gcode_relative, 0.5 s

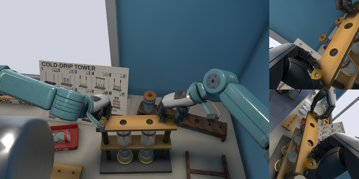R 442 -294 304, 0 0 -100, 21 98 0, 22, tips 15 28 124, 24 65 124, 6 65 124. L 407 -68 305, -1 1 -100, -97 25 1, 22, tips 15 -28 124, 24 -65 125, 6 -65 124. Base. Camera 15 -220 894, 68 8 -73, 12 -99 1

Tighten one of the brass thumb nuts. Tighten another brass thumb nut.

T1 G91 G1 X0.2 Y-0.6 Z0.0 A0.0 B0.4 C-47.9 S6.4
T1 M100 (thumb) -0.1 -1.5 1.2
T1 M100 (index) -0.3 -1.5 0.3
T1 M100 (middle) 0.0 0.3 0.8
T2 G91 G1 X-0.1 Y-0.6 Z-0.9 A-0.3 B-0.5 C-52.5 S6.4
T2 M100 (thumb) -0.6 -2.0 0.2
T2 M100 (index) 0.1 2.1 -0.6
T2 M100 (middle) 0.0 2.3 -0.4
